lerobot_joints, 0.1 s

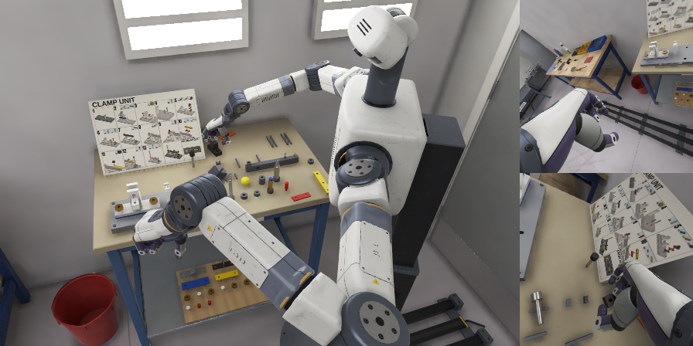R joints 54 62 -72 89 53 -47 42, 594 -380 98, -6 4 -100, 99 -8 -7, 27, tips 17 18 107, 16 76 108, 6 43 74, -10 40 66, -22 39 59. L joints 72 93 -54 121 88 -69 20, 450 400 388, 0 0 -100, -98 18 0, 25, tips 15 -19 125, 15 -75 125, 7 -43 74, -10 -40 66, -22 -39 60. Torso joints 835. Base. Camera 162 862 1015, 15 -76 -63, -98 -21 2
{"right_j1.pos": 53.5, "right_j2.pos": 61.6, "right_j3.pos": -71.7, "right_j4.pos": 88.7, "right_j5.pos": 53.2, "right_j6.pos": -47.2, "right_j7.pos": 41.7, "right_grip.pos": 28, "right_thumb_x.pos": 16.7, "right_thumb_y.pos": 17.5, "right_thumb_z.pos": 106.9, "right_index_x.pos": 16.4, "right_index_y.pos": 76.2, "right_index_z.pos": 108.0, "right_middle_x.pos": 6.3, "right_middle_y.pos": 43.4, "right_middle_z.pos": 74.2, "right_ring_x.pos": -9.9, "right_ring_y.pos": 40.3, "right_ring_z.pos": 66.3, "right_little_x.pos": -21.6, "right_little_y.pos": 39.2, "right_little_z.pos": 59.4, "left_j1.pos": 71.6, "left_j2.pos": 93.5, "left_j3.pos": -53.8, "left_j4.pos": 120.8, "left_j5.pos": 88.2, "left_j6.pos": -69.4, "left_j7.pos": 19.5, "left_grip.pos": 26, "left_thumb_x.pos": 15.5, "left_thumb_y.pos": -18.9, "left_thumb_z.pos": 124.6, "left_index_x.pos": 14.7, "left_index_y.pos": -74.8, "left_index_z.pos": 125.4, "left_middle_x.pos": 6.5, "left_middle_y.pos": -43.5, "left_middle_z.pos": 74.0, "left_ring_x.pos": -9.8, "left_ring_y.pos": -39.8, "left_ring_z.pos": 65.7, "left_little_x.pos": -21.6, "left_little_y.pos": -39.1, "left_little_z.pos": 59.6, "t1.pos": 835.3, "forward.pos": 0.0, "left.pos": 0.0, "turn_left.pos": 0.0}

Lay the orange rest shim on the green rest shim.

{"right_j1.pos": 52.2, "right_j2.pos": 63.4, "right_j3.pos": -70.1, "right_j4.pos": 83.7, "right_j5.pos": 52.1, "right_j6.pos": -45.9, "right_j7.pos": 43.9, "right_grip.pos": 29, "right_thumb_x.pos": 16.6, "right_thumb_y.pos": 17.5, "right_thumb_z.pos": 107.0, "right_index_x.pos": 16.5, "right_index_y.pos": 76.3, "right_index_z.pos": 108.0, "right_middle_x.pos": 6.3, "right_middle_y.pos": 43.4, "right_middle_z.pos": 74.1, "right_ring_x.pos": -10.1, "right_ring_y.pos": 41.1, "right_ring_z.pos": 65.5, "right_little_x.pos": -21.3, "right_little_y.pos": 39.1, "right_little_z.pos": 59.0, "left_j1.pos": 71.7, "left_j2.pos": 93.4, "left_j3.pos": -53.8, "left_j4.pos": 120.8, "left_j5.pos": 88.1, "left_j6.pos": -69.5, "left_j7.pos": 19.5, "left_grip.pos": 27, "left_thumb_x.pos": 15.4, "left_thumb_y.pos": -18.8, "left_thumb_z.pos": 124.8, "left_index_x.pos": 14.7, "left_index_y.pos": -74.6, "left_index_z.pos": 125.4, "left_middle_x.pos": 6.5, "left_middle_y.pos": -43.7, "left_middle_z.pos": 73.7, "left_ring_x.pos": -9.8, "left_ring_y.pos": -39.8, "left_ring_z.pos": 65.7, "left_little_x.pos": -21.4, "left_little_y.pos": -39.1, "left_little_z.pos": 59.6, "t1.pos": 835.3, "forward.pos": 0.2, "left.pos": 0.1, "turn_left.pos": 0.0}
